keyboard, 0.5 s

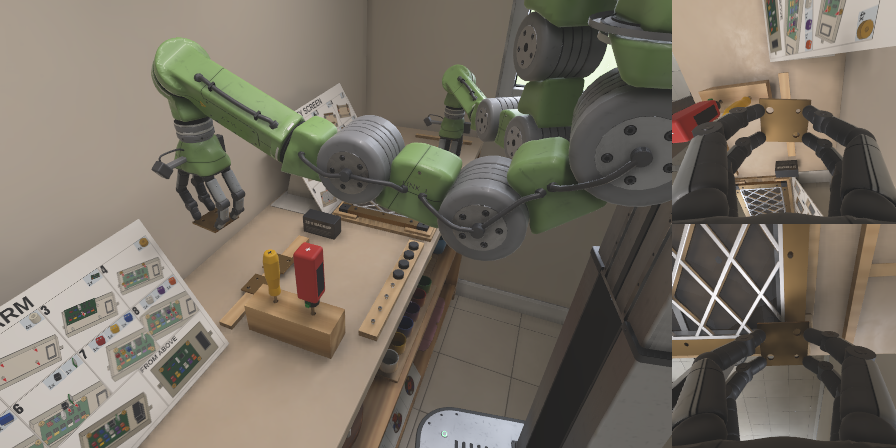R 343 603 1229, 0 100 0, 44 0 90, 42, tips 18 -28 146, 18 30 146, -18 30 147, -18 -30 147. L -233 411 650, 1 100 0, -84 1 55, 42, tips 18 28 146, 18 -30 146, -18 -30 147, -18 31 147. Base. Camera 676, -2 56 83, 100 3 0

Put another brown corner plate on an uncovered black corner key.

R> d1 f13 s1 e1 x15 L> x15
